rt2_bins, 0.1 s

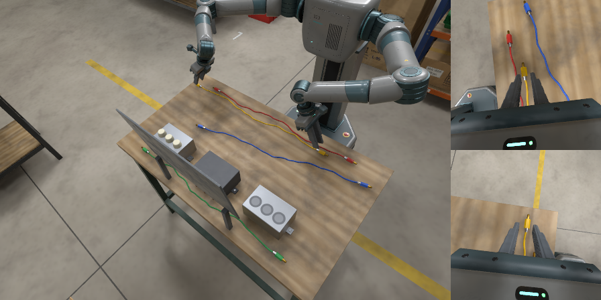R 581 -468 61, 0 -43 -90, -100 0 0, 34. L 582 256 61, 0 42 -91, 100 -1 0, 24. Base. Camera 1301 514 1041, -37 -46 -81, -66 74 -11

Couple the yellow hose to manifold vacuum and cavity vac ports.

0 127 128 126 128 128 128 188 127 129 126 128 128 128 208 128 128 128
